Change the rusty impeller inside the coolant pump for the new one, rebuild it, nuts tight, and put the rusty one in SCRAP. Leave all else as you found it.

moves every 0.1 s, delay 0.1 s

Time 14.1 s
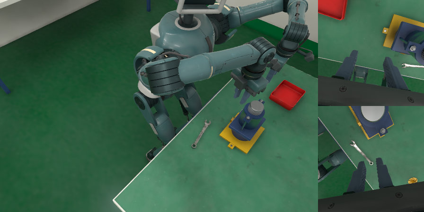C552 R572659381500600500536500407021e502597352 L615669417500600501436501423042e644622486

R482508478500549500500e475497501 L476502462499497501500
R481509478500549500500e476505494 L482502471499498500500
R481509478500549500500e477513488 L490501484
R481509477500549500500e478516487
R481510476500549501500e478518487
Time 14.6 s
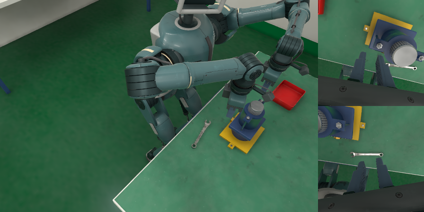C552 R562663369500600500451500413021e489600349 L607670405500600500438500421021e641619472

R480510476500548500500e477520488 L500500501
R479510475500548500500e476524487
R479509475500548500500e476525488
R479510474500547501500e476527489
R478511474500545501500e476525493
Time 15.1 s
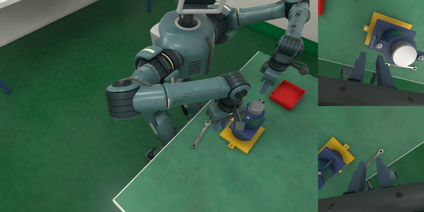C552 R551668356500600500402500480021e477613343 L607670405500600500438500421021e641619472

R480510476500538500500e478519497
R484508481500529500500e482515498
R491504489500517500500e491510499
hold
hold
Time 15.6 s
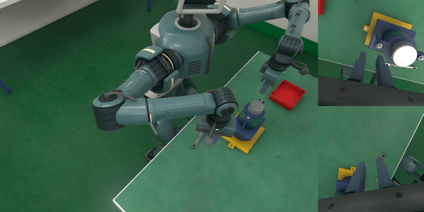C552 R545672348500600500403500523021e469620342 L607670405500600500438500421021e641620472

hold
L500507489500502500500
L500514481500504500500
L500521484500504500500
L500521494500504500500
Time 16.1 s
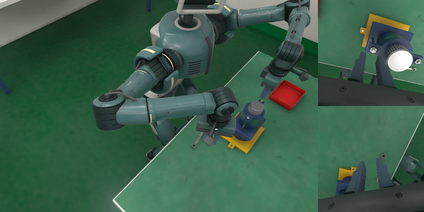C552 R545672348500600500403500523021e469620342 L607675400500600500435500424021e640622467

L500519500
L500515501
L500508500
L500503500
hold
